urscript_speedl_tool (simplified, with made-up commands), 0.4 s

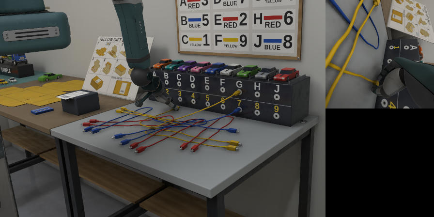R 20 394 1348, 68 73 11, -16 0 99, 10, tips 14 30 124, 15 65 126, 6 44 74. Base. Camera 407, -2 28 96, 100 7 0

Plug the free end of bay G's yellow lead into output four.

speedl(in_tool([0.000, 0.001, 0.000, 0.00, 0.00, -0.02]), a=5)
rq_move(255)
set_thumb([-0.002, 0.011, 0.000])
set_index([0.000, -0.012, -0.001])
set_middle([0.000, 0.000, 0.000])
set_base([0.000, 0.000, 0.000])
